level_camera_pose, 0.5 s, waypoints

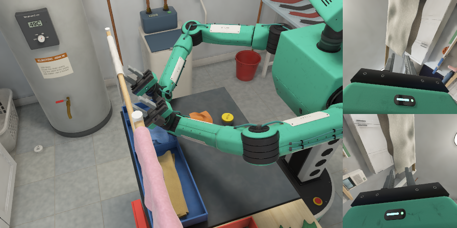R -204 642 867, -60 -78 -18, 75 -63 21, 29. L -144 633 675, -60 -77 -19, -74 63 -22, 29. Base. Camera 923, -3 71 70, 100 5 0
R449660467440422482575437521029 L464658419440423481426563478029 B500500500

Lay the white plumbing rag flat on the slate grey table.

R446659467443419483578441521029 L462657418444419482423559478029
